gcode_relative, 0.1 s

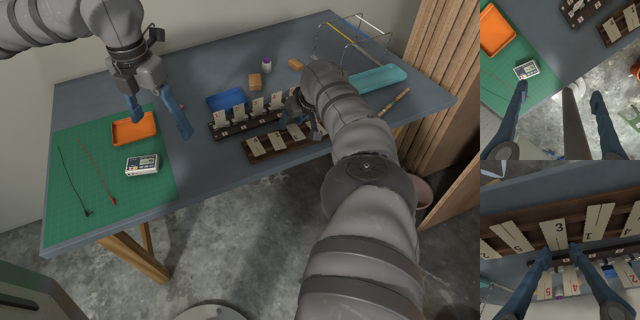R 739 87 30, 26 38 -89, -81 58 1, 35. L 422 252 209, 0 0 -100, 17 -99 0, 124. Camera 205 -152 609, 45 39 -80, 58 -81 -7

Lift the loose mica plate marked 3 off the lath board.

T1 G91 G1 X0.0 Y0.0 Z0.0 A0.0 B0.0 C0.0 S50.0
